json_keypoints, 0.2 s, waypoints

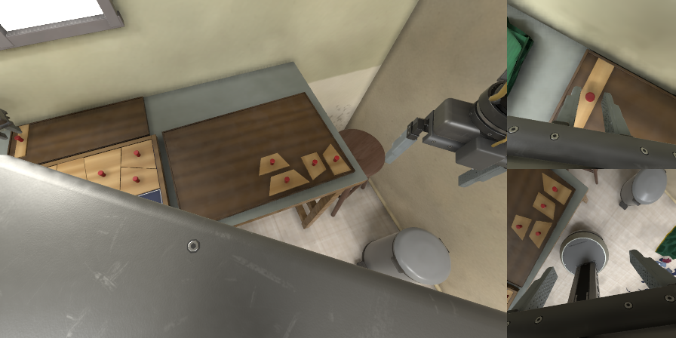R 371 -209 326, 0 0 -100, -8 -100 0, 110. L 302 914 57, 25 32 -92, 78 -62 0, 33. Base. Camera 112 20 667, 44 14 -89, 30 -96 0
{"right": {"points": [370.6, -209.8, 446.4, 375.8, -144.4, 326.7, 365.5, -274.0, 326.1]}, "left": {"points": [271.7, 876.3, 167.3, 322.1, 897.8, 57.3, 280.9, 930.5, 57.4]}, "base": [0.0, 0.0, 0.000]}

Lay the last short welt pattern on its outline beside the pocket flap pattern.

{"right": {"points": [369.7, -210.5, 446.6, 374.9, -145.1, 326.9, 364.6, -274.7, 326.3]}, "left": {"points": [270.6, 875.6, 167.3, 321.3, 897.6, 57.6, 280.1, 930.3, 57.7]}, "base": [-0.2, 0.0, 0.000]}
